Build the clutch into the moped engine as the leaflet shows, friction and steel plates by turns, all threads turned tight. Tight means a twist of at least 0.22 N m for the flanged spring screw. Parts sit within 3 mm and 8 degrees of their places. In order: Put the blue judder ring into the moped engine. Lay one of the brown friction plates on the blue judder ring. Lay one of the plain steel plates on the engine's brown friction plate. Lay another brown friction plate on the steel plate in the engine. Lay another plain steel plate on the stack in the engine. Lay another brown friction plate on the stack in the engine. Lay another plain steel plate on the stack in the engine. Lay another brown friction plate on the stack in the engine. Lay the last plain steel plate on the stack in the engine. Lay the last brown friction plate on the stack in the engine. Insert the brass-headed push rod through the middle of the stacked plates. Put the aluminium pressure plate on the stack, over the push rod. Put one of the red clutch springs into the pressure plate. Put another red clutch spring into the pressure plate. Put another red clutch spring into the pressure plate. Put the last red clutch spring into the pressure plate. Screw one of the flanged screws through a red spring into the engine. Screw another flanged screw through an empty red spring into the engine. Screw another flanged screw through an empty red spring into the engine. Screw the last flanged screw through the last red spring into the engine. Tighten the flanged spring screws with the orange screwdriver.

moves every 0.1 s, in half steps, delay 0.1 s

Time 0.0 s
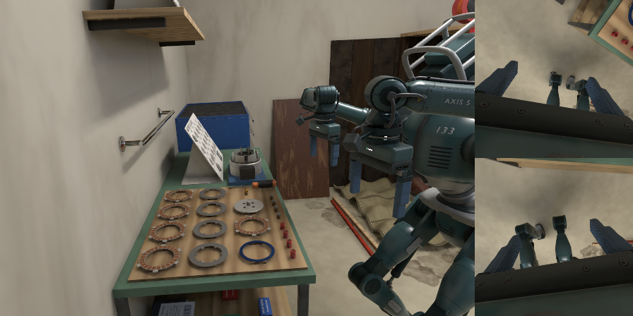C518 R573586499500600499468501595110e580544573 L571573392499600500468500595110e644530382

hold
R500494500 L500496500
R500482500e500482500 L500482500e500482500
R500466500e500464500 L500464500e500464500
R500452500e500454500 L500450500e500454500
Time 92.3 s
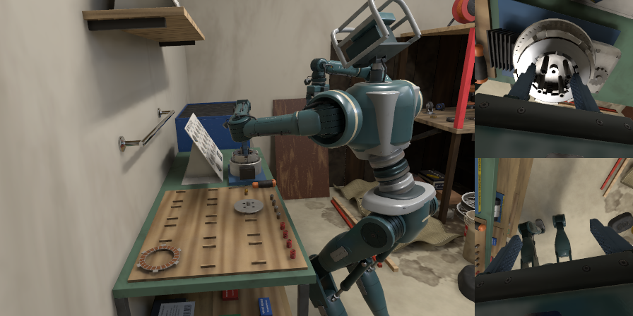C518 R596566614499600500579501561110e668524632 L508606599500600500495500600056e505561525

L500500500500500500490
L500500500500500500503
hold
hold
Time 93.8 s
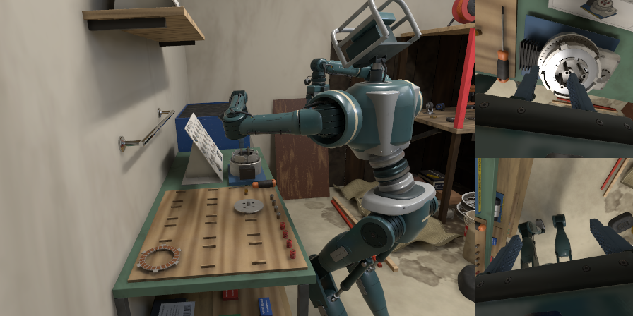C518 R596566614499600500579501561110e669524632 L503594585500600500495500600046e500556512

L462510373
L463514372
L466516373
L469518373
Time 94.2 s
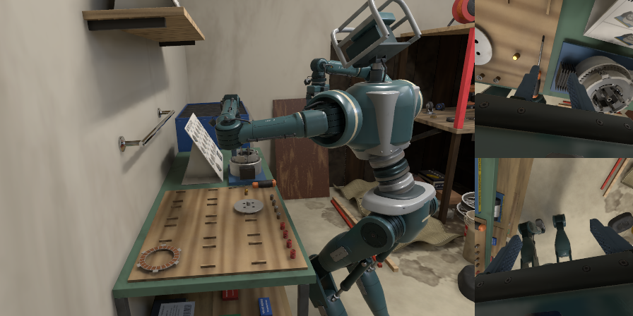C518 R596566614499600500579501561110e669524632 L495596559500600500495500600046e496557485

L469520373
L470520375
L470520375
L471520372
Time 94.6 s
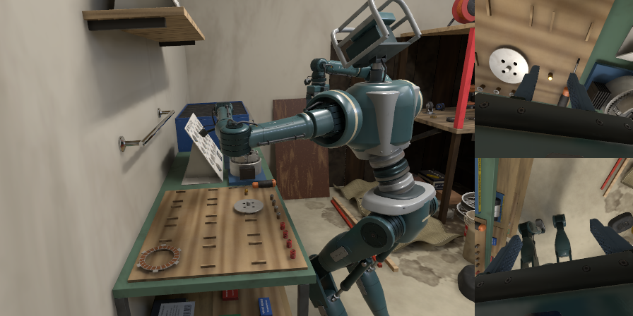C518 R596566614499600500579501561110e669524632 L489600532500600500495500600046e502554458

L471520372
L470520375e563464416
L470520375
L470518375500500500500
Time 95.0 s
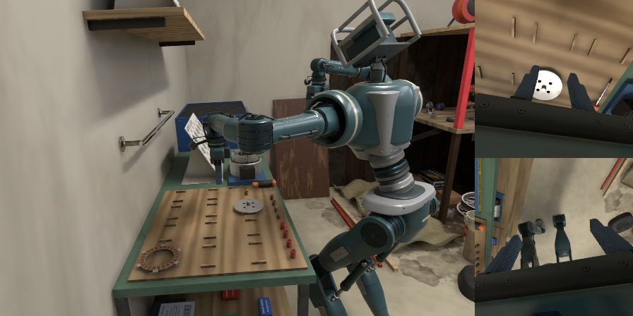C518 R596566614499600500579501561110e669524632 L482604505500600500495500600046e515546437

L469520373
L469520373
L470520375e548486468
L470518375
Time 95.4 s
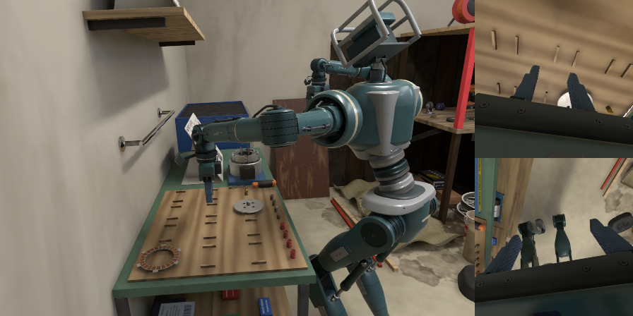C518 R596566614499600500579501561110e669524632 L476609478500600500495500600046e528539426

L468520376
L460522379
L450526388
L438530411
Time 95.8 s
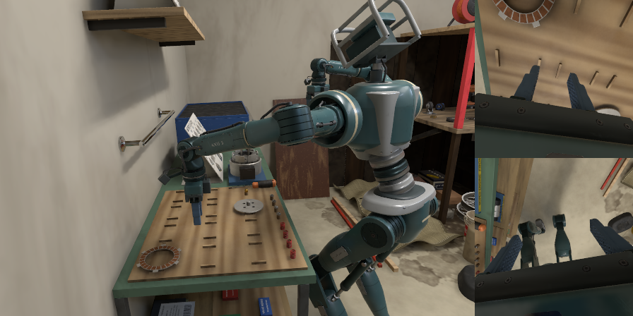C518 R596566614499600500579501561110e669524632 L467614448500600501495499600046e534538423

L433530433
L440526460
L453520477
L473510491
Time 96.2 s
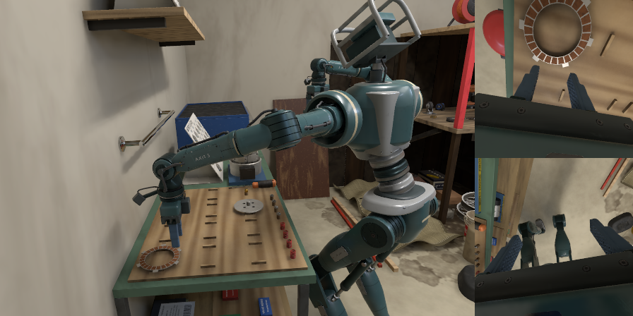C518 R596566614499600500579501561110e669524632 L454620435500600501495499600046e525543428

hold
hold
hold
L481516500
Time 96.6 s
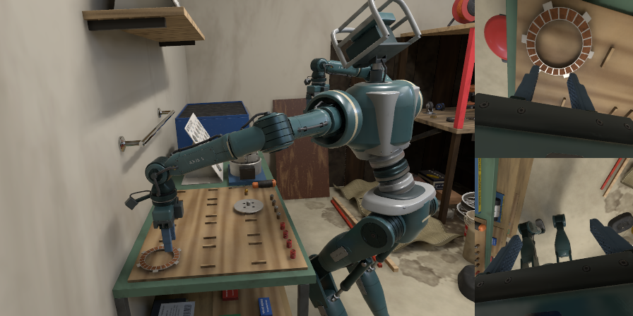C518 R596566614499600500579501561110e669524632 L452620435500600500495500600046e524543429

L461530498
L458540500
L465538500
L481532500
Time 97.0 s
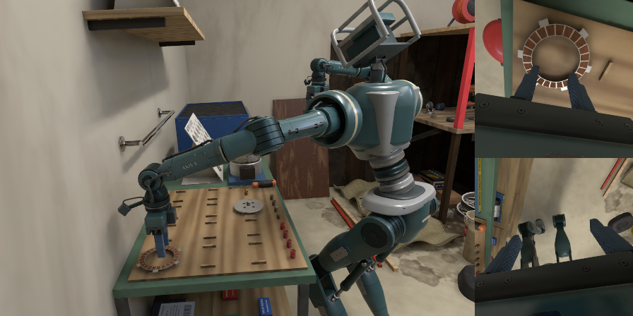C518 R596566614499600500579501561110e668524632 L446626435500600500495500600046e517547435

L493524500
L499512498
hold
L500500500
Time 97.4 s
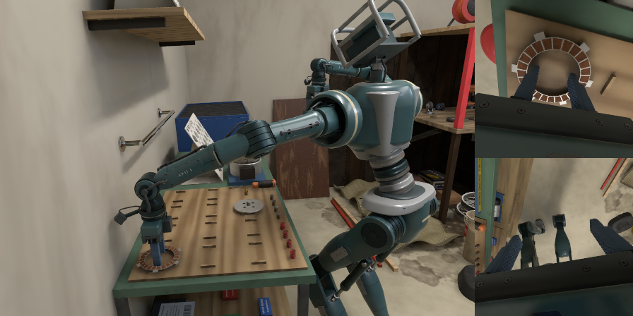C518 R596566614499600500579501561110e668524632 L444631434500600500495500600046e514549439

hold
L500500500500500500516
hold
hold
hold
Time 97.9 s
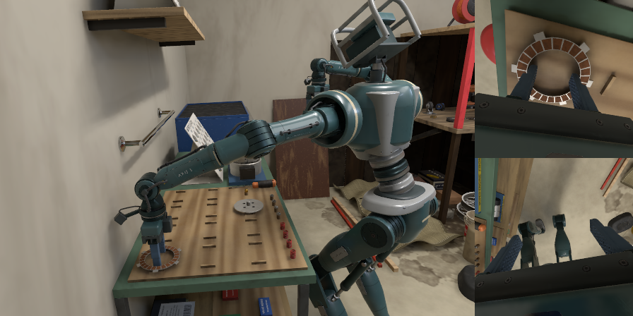C518 R596566614499600500579501561110e668524632 L443631434500600500495500600057e514549439

L500498500
L503484501
L512468504
L537458510
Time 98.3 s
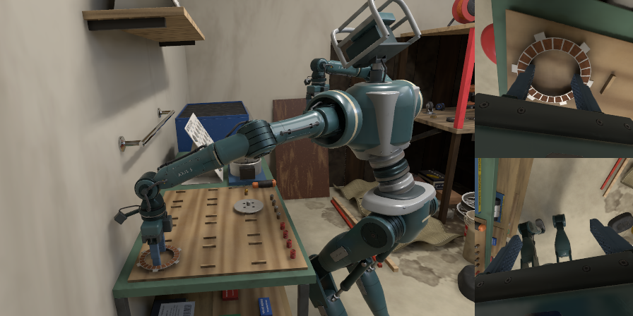C518 R596566614499600500579501561110e668524632 L444630435500600500495500600059e514549438

L565456521e562470441
L585452542e573468439
L589452567e568470451
L573458596
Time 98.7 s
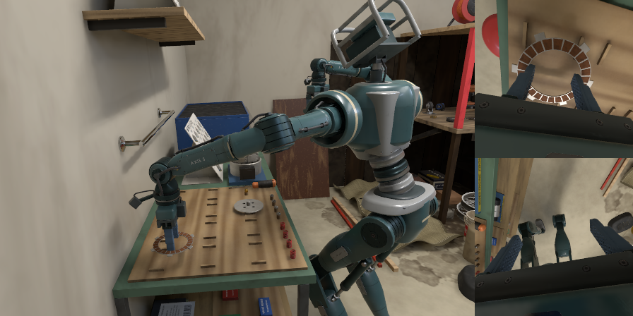C518 R596566614499600500579501561110e668524632 L456620439499600500495500600059e526543427

L552466618
L538472630
L533474633
L533474633
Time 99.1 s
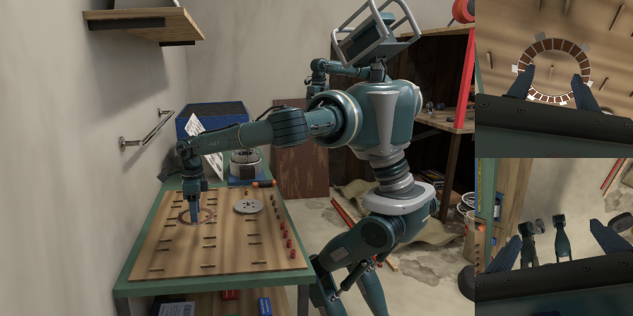C518 R596566614499600500579501561110e668524632 L469612466499600500495500600059e529540426

L533472633
L533472633
L531474631
L531474631
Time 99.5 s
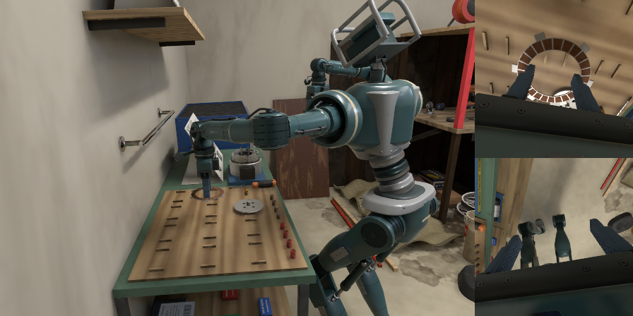C518 R596566614499600500579501561110e668524632 L476606494500600500495500600059e517544435

L531472631
L531472631
L531474631
L531474631e446522611
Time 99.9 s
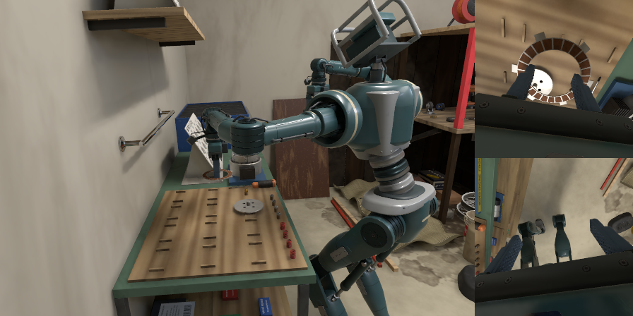C518 R596566614499600500579501561110e668524632 L482600518500600500495500600059e507550448

L531474631
L534476632
L539482631
L543486631
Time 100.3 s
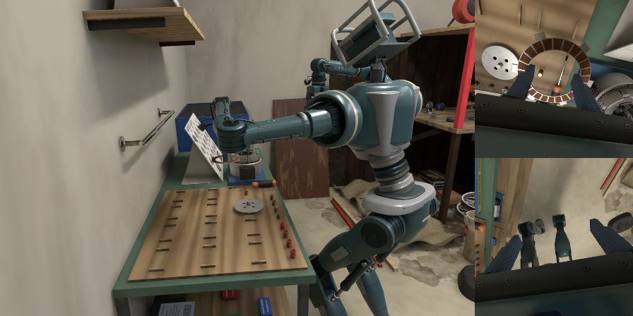C518 R596566614499600500579501561110e668524632 L489595546500600499495501600059e497555474

L545492630
L548498628
L549500625e522496623
L545502615e529490611
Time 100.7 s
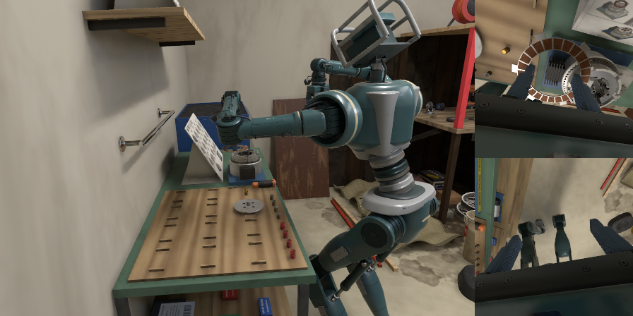C518 R596566614499600500579500561110e668524632 L498593574500600499495501600059e497556502

L540502602
L530510575
L519514550
L506512522
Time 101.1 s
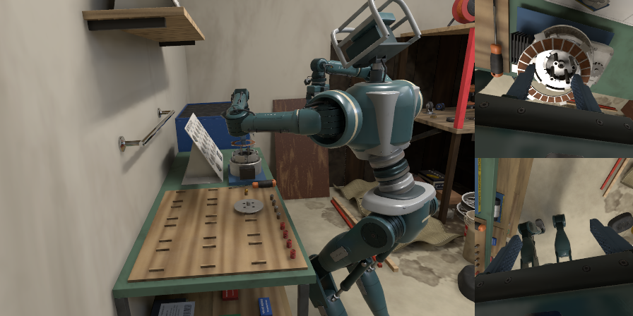C518 R596566615499600500579501561110e668524632 L508594597500600499495501600059e505555525

L501506506
hold
hold
L500518500
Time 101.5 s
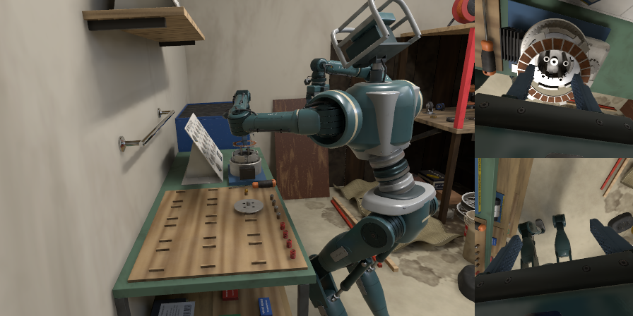C518 R596566614499600500579501561110e668524632 L508595599500600500495500600059e505555525

L500538500
L500544500
L500536500
L500526500
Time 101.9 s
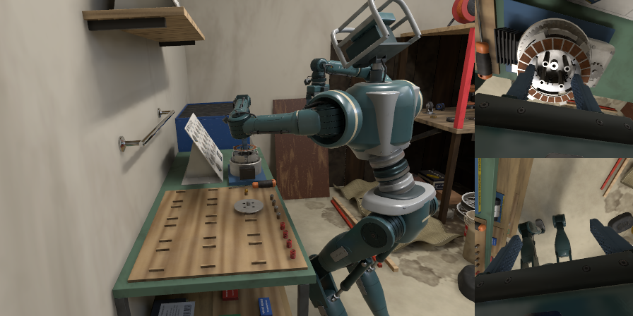C518 R596566614499600500579501561110e668524632 L508601599500600500495500600059e505558525

L500520500
hold
hold
L500500500500500500490
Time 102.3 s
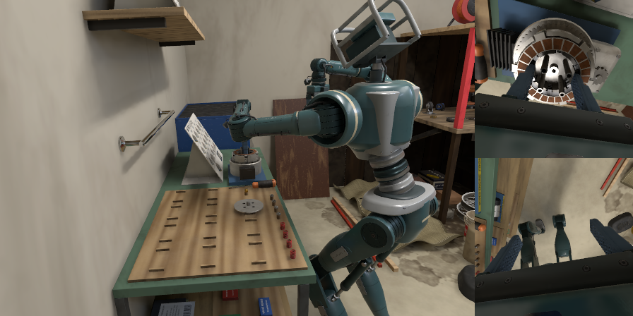C518 R596566614499600500579501561110e668524632 L508606599500600500495500600059e505560524

L500500500500500500490
hold
L500500500500500500504
hold
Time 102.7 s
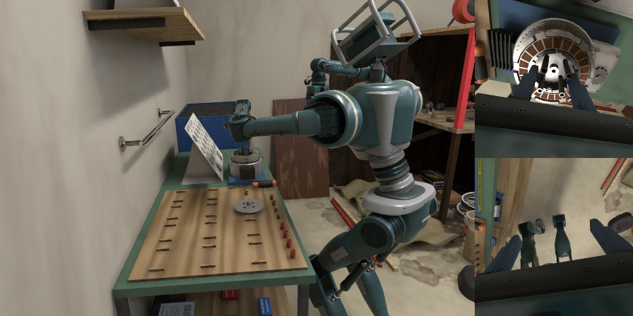C518 R596566614499600500579501561110e668524632 L508605599500600500495500600049e505560524

hold
hold
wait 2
L500470500
L500442493500500500481
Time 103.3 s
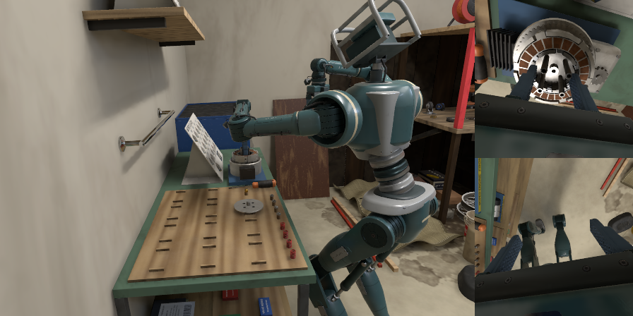C518 R596566614499600500579501561110e668524632 L508606599500600500495500600053e505560524

L499440461e480472463
L497460419
L496482390
L498504374
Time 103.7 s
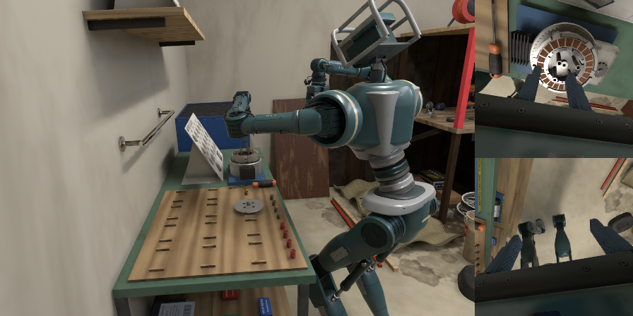C518 R596566615499600500579501561110e669524632 L508595590500600500495500600036e501556517

L497526370
L498542372
L498558379
L499568388
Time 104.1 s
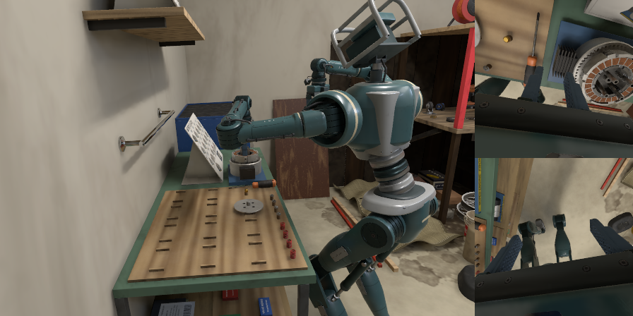C518 R596566614499600500579501561110e669524632 L507600561499600501495499600034e496560484

L499568400
L500560416
L500550439
L500542462
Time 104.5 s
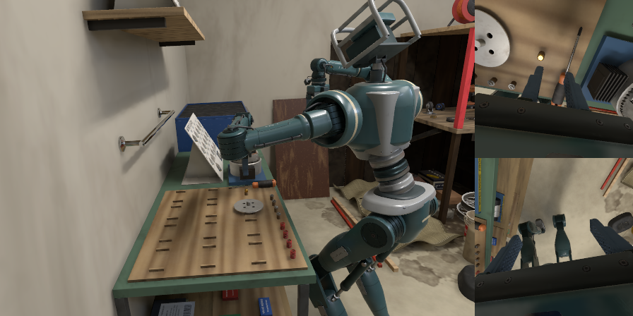C518 R596566614499600500579501561110e669524632 L507613543500600500495500600034e499560468

L500524481
hold
L500500500
hold
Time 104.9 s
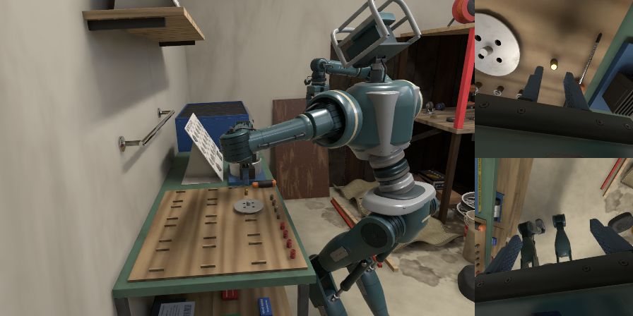C518 R596566614499600500579501561110e669524632 L507618537500600500495500600034e501560463

L500504500
L500522500
L500540500e499504503
L500542500
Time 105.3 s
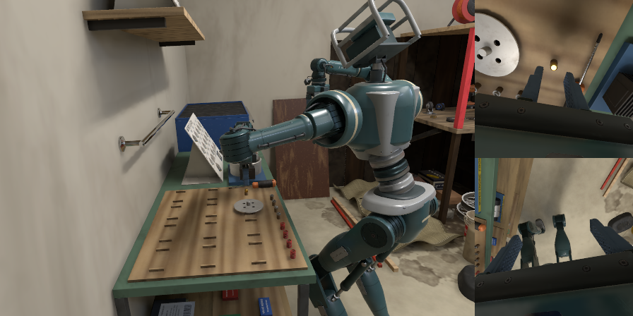C518 R596566614499600500579501561110e668524632 L507620538500600500495500600034e501560463

L500532500
L502518499
hold
hold
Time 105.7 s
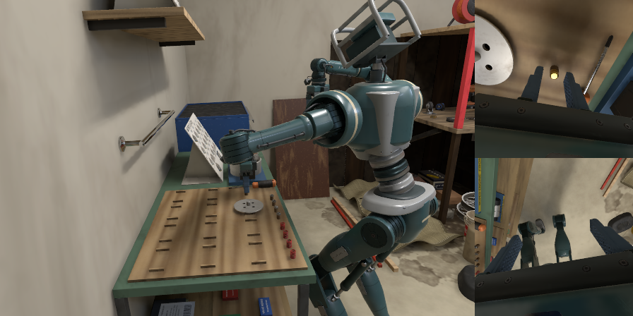C518 R596566614499600500579501561110e668524632 L507627538500600500495500600034e501561464

L500500500502500499474
hold
L500500500
hold
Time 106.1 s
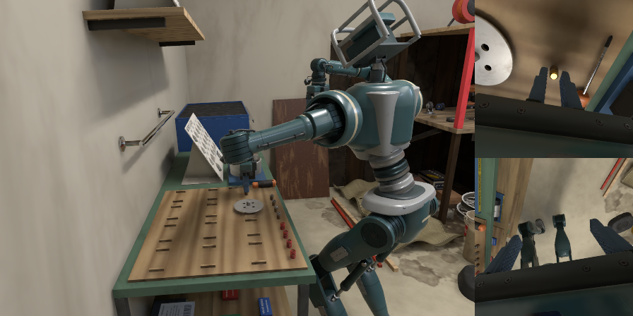C518 R596566614499600500579501561110e668524632 L507627538500600501495499600017e501561463

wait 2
L500498500500500500495
L500484500
L498468501
L499450503
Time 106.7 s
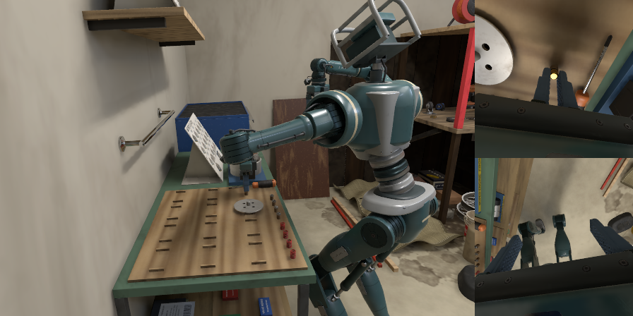C518 R596566614499600500579501561110e668524632 L507626538500600500495500600012e501561463

L501436509
L500418526
L501404547
L500404573
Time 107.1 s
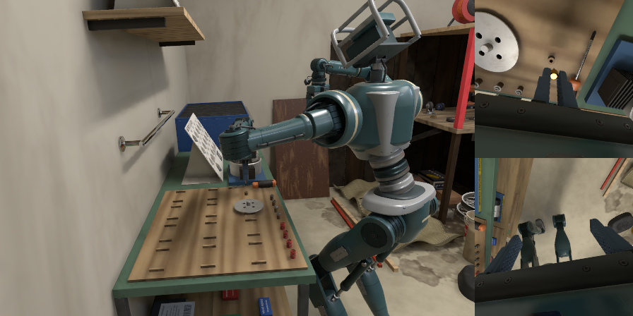C518 R596566614499600500579501561110e668524632 L507612540500600501495499600012e500559465

L502416595e479490611
L502436614e486488626
L504454624e498488633
L503476630e510490635
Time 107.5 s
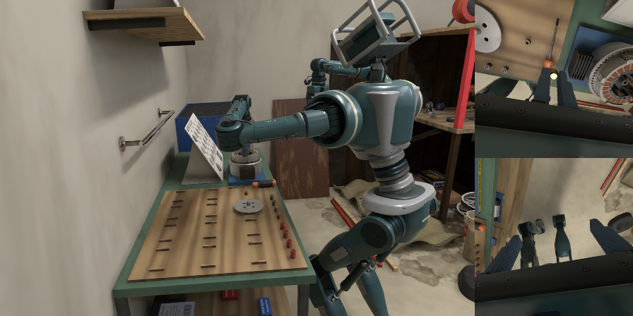C518 R596566614499600500579501561110e668524632 L508593562501600500495500600012e496556494

L502490633501500502500
L503500623
L502504607
L500510580
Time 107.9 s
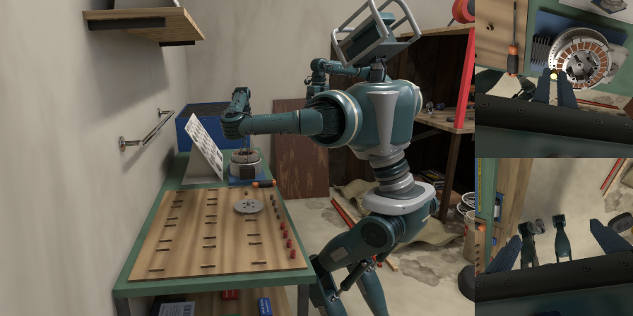C518 R596566614499600500579501561110e668524632 L509591589501600499495501600012e502554519

L498516553
L498514527
hold
L500502500
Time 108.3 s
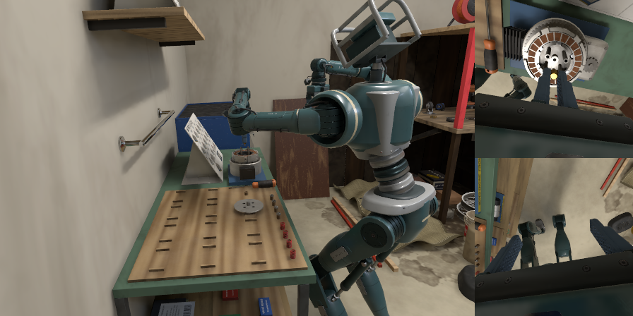C518 R596566614499600500579501561110e668524632 L508593599500600500495500600012e505554526

hold
L500504500
L500522500
L499540498
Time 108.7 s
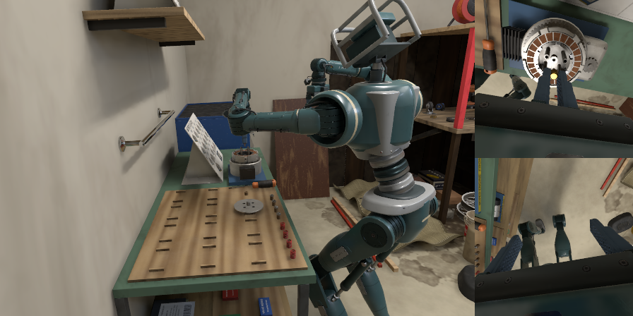C518 R596566614499600500579501561110e668524632 L508593599500600501495499600012e505555525

L499546498
L500538500
L500520500
hold
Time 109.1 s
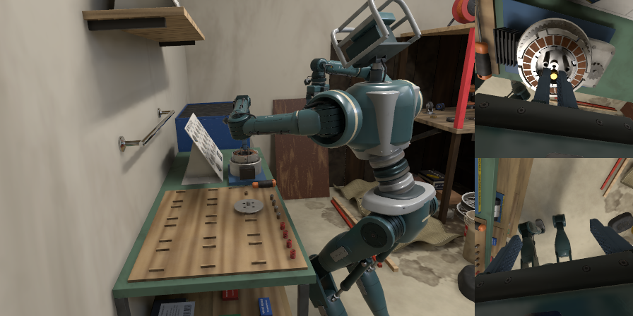C518 R596566614499600500579501561110e669524632 L508602599500600500495500600012e505559524

L500500500
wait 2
L500504500
L500508500
L500512500
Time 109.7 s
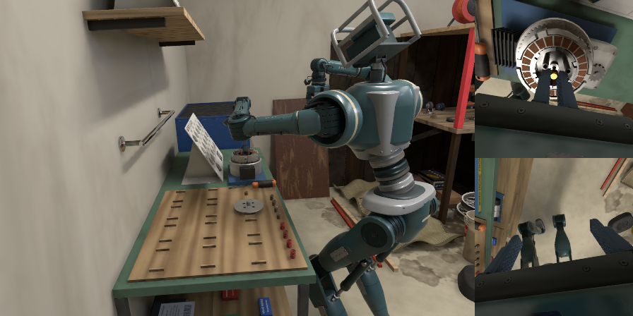C518 R596566614499600500579501561110e669524632 L508603599500600500495500600012e505560524

L500512500
L500512500
L500510500
L500506500
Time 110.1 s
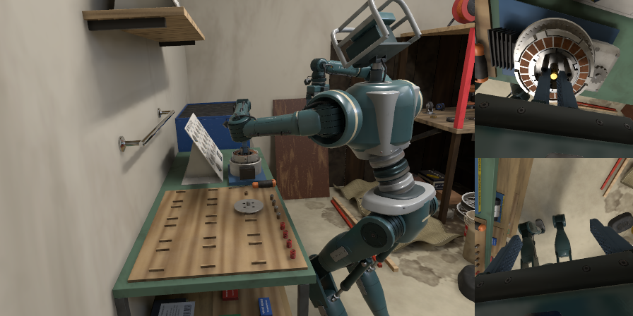C518 R596566614499600500579501561110e668524632 L508605599500600501495499600012e505561524

hold
hold
hold
L500500500500500500510
L500500500500500500509
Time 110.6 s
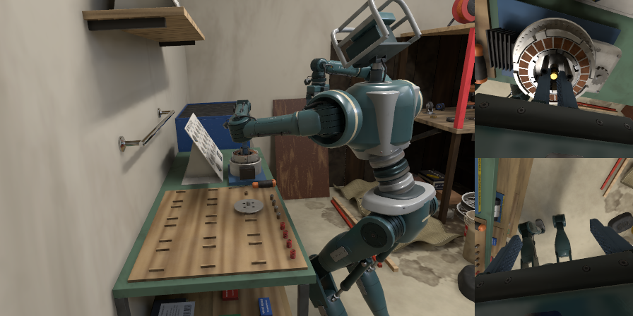C518 R596566614499600500579501561110e668524632 L508606599500600500495500600012e505561524

hold
hold
L500484500
L500456500e498474504
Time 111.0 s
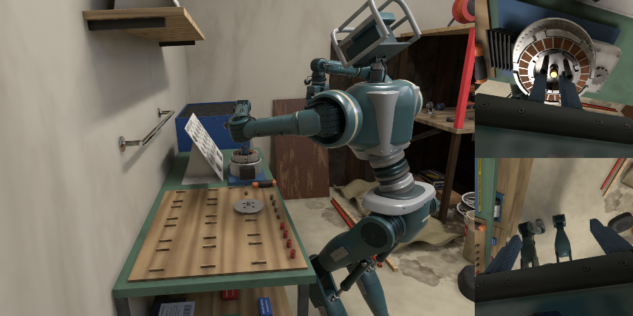C518 R596566614499600500579501561110e668524632 L508606599500600500495500600021e505561524

L499440479500500500509e488468484
L499448442
L499468407
L499488383
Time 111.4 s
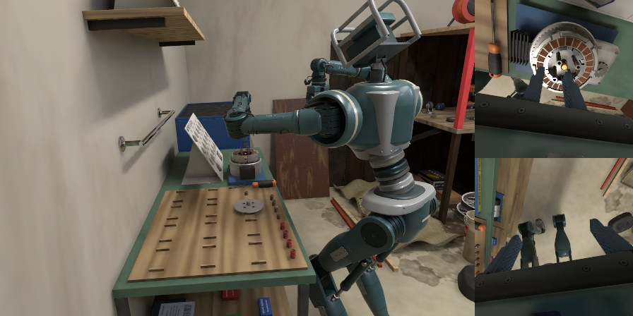C518 R596566614499600500579501561110e669524632 L508595591500600501495499600030e502556520

L498504372
L501514368
L502524370
L501532372e503496369
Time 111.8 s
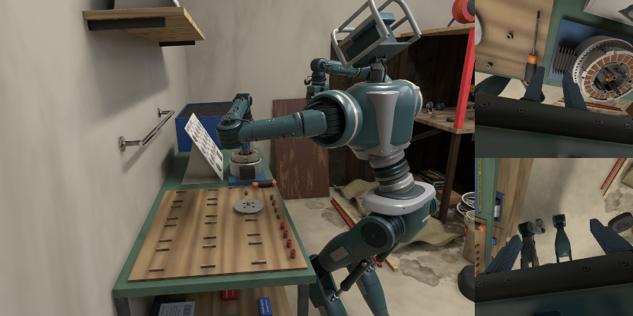C518 R596566614499600500579501561110e669524632 L508596564500600501495499600030e496558495

L499540373e516490366
L502544374e528484363
L500544375
L500544375
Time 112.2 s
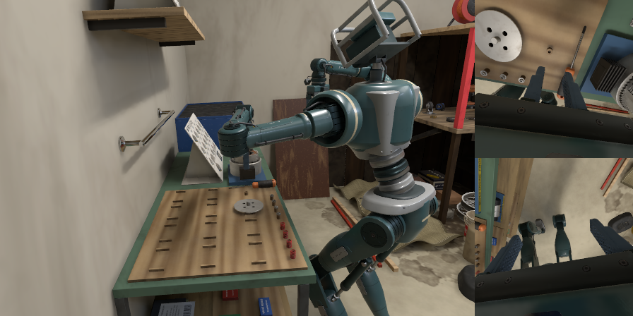C518 R596566614499600500579501561110e669524632 L508606534500600501495499600030e502555459

L500542382
L501538396
L501534417
L500534443
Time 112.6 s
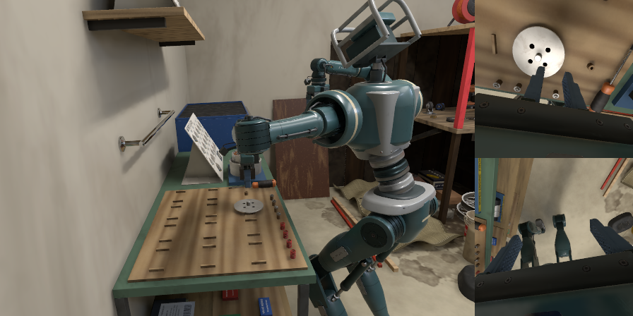C518 R596566614499600500579501561110e669524632 L509613513500600501495499600030e512548441

L501528467
hold
hold
hold
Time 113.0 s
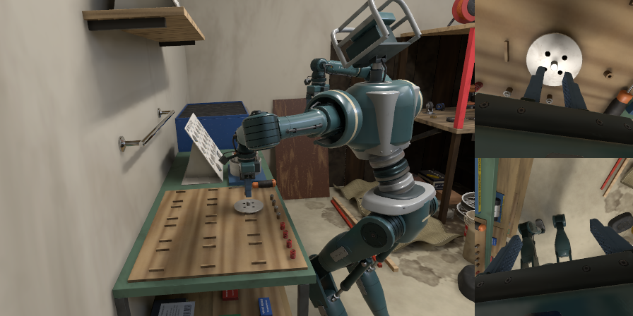C518 R596566614499600500579501561110e669524632 L509618507500600500495500600030e517544435

hold
L498518501
L498534501
L500540500
L500534500
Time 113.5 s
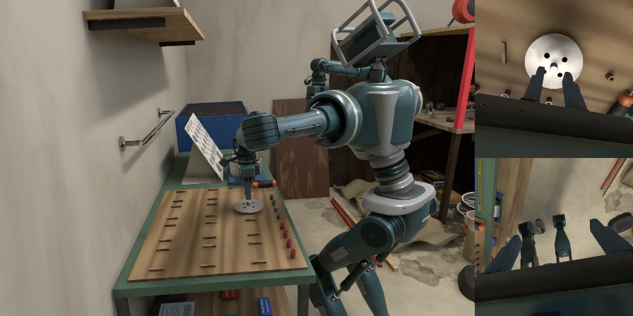C518 R596566614499600500579501561110e668524632 L508621508500600500495500600030e516544436

L500528500
L500522500
hold
L500504500
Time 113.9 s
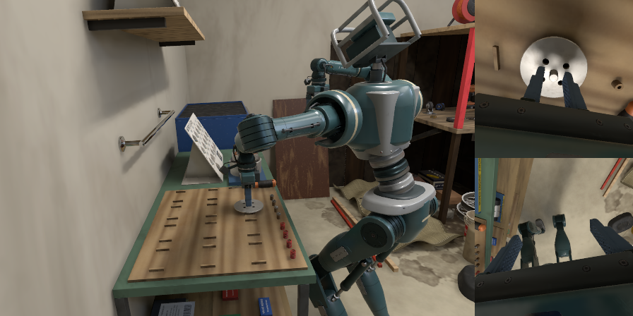C518 R596566614499600500579501561110e668524632 L508628508500600500495500600030e514546438

hold
hold
L500500500500500500477
hold
hold
